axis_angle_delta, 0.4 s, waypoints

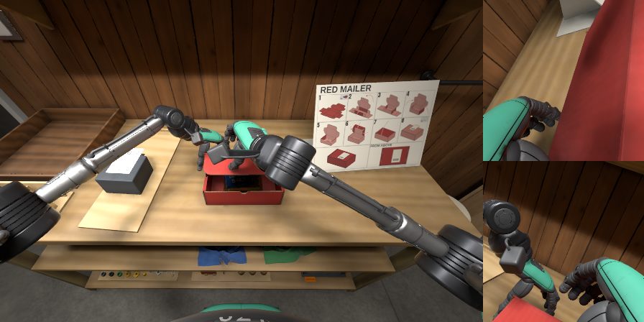R 443 26 1071, 32 38 -87, 92 9 38, 62, tips 15 8 124, 21 86 125, 4 85 125, -13 86 122, -27 88 109. L 547 90 932, -10 -2 -99, -65 76 5, 96, tips 15 12 123, 21 -105 124, 4 -106 125, -13 -106 121, -27 -101 104. Base. Head 0 45. Camera 98 0 1403, 69 0 -73, 0 -100 0

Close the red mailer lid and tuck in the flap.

right position: 0.8 0.1 -3.7; rotation: 0.00 0.96 -0.28 2.8; gripper: 6.1; thumb: 0.0 0.1 0.0; index: 0.0 0.0 0.0; middle: 0.0 0.0 0.0; ring: 0.0 -0.1 0.0; little: 0.0 0.0 0.0
left position: -0.2 0.0 -0.2; thumb: 0.0 0.0 0.0; index: 0.0 -0.1 0.0; middle: 0.0 0.0 0.0; ring: 0.0 -0.1 0.0; little: -0.1 -0.3 -0.2
base: 0.0 0.0 0.0
